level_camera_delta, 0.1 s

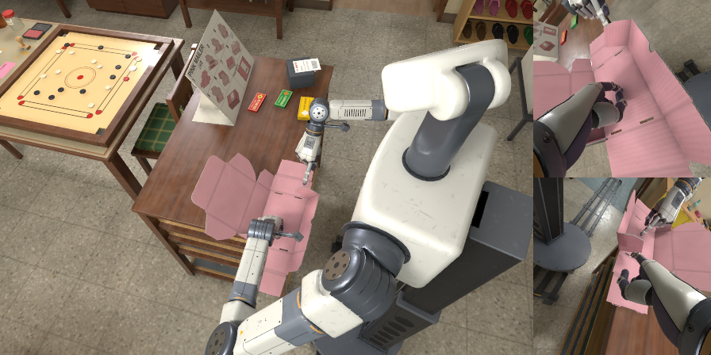R 99 1099 757, 5 99 12, -44 13 -89, 0, tips 33 78 94, 27 143 97, 5 40 64, -10 38 59, -22 37 55. L -45 1123 466, -2 99 -16, -16 -17 -97, 0, tips 33 -78 95, 29 -110 121, 5 -40 64, -10 -37 59, -22 -38 54. Base. Camera 1965, -5 84 54, 100 7 0

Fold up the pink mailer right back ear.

R474510538498495501501t500500500i500500500m500500500r500500500l500500500 L500507499496500501500t500500500i499497499m500499499r500500501l500500500 B500500500
